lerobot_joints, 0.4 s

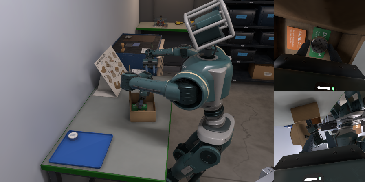R joints 77 47 -89 52 -29 107 -112, 470 -269 173, -45 81 -37, -87 -49 -1, 40. L joints 87 1 -109 85 -103 77 -62, 440 -44 36, 18 11 -98, 50 -87 0, 61. Torso joints 386. Base. Camera -200 1126 863, 43 -77 -48, -87 -49 -1
{"right_j1.pos": 77.4, "right_j2.pos": 47.1, "right_j3.pos": -89.0, "right_j4.pos": 51.8, "right_j5.pos": -29.2, "right_j6.pos": 107.5, "right_j7.pos": -111.6, "right_grip.pos": 36, "left_j1.pos": 86.9, "left_j2.pos": 0.9, "left_j3.pos": -108.7, "left_j4.pos": 85.5, "left_j5.pos": -102.9, "left_j6.pos": 76.6, "left_j7.pos": -61.7, "left_grip.pos": 56, "t1.pos": 385.7, "forward.pos": 0.0, "left.pos": 0.0, "turn_left.pos": 0.0}

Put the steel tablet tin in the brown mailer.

{"right_j1.pos": 77.4, "right_j2.pos": 47.1, "right_j3.pos": -89.0, "right_j4.pos": 51.8, "right_j5.pos": -29.1, "right_j6.pos": 107.5, "right_j7.pos": -111.6, "right_grip.pos": 36, "left_j1.pos": 87.3, "left_j2.pos": 1.1, "left_j3.pos": -108.4, "left_j4.pos": 85.8, "left_j5.pos": -102.6, "left_j6.pos": 77.0, "left_j7.pos": -61.7, "left_grip.pos": 63, "t1.pos": 385.7, "forward.pos": 0.0, "left.pos": 0.0, "turn_left.pos": 0.0}
